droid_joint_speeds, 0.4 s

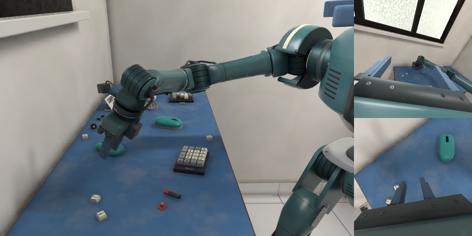R joints 73 34 -63 75 -136 101 82, 616 -313 100, 28 -38 -88, -79 -61 1, 36. L joints 61 38 -14 130 -108 68 23, 428 96 431, 62 -78 -7, -78 -62 3, 110. Torso joints 354. Base. Camera 782 311 444, -46 -80 -38, -86 51 0

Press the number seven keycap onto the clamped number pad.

[0.03, -0.52, -0.14, -0.79, -0.11, -0.46, -0.27, 0.67, 0.00, 0.00, 0.00, 0.00, 0.00, 0.00, 0.00, 0.00, 0.000, 0.000, 0.000, 0.000]
